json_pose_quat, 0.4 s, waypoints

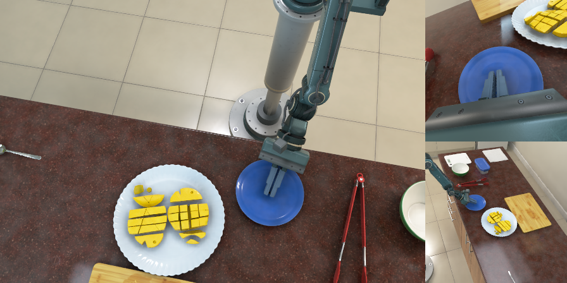R 598 -12 21, 80 -16 -58, -19 -98 0, 5. Camera 865 -102 947, -37 -8 -93, -19 98 0
{"arm": {"position": [0.598, -0.012, 0.021], "rotation": [0.044, 0.885, -0.086, 0.455], "gripper": 0.005}}

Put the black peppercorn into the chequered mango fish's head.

{"arm": {"position": [0.598, -0.013, 0.026], "rotation": [0.045, 0.886, -0.085, 0.454], "gripper": 0.006}}
